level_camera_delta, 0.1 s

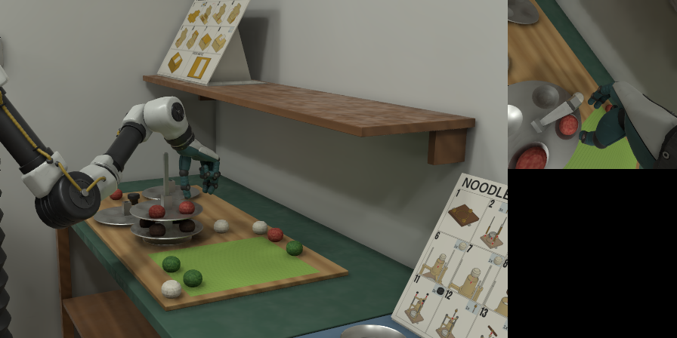R -131 400 1556, 3 100 -3, 67 0 75, 52, tips 15 13 125, 24 80 125, 6 80 125, -10 41 63, -22 40 57. Base. Camera 540, 0 22 98, 100 -1 0

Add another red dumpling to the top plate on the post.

R552505505494496493501t500500500i500499500m500499500r500500503l500500501 B500500500
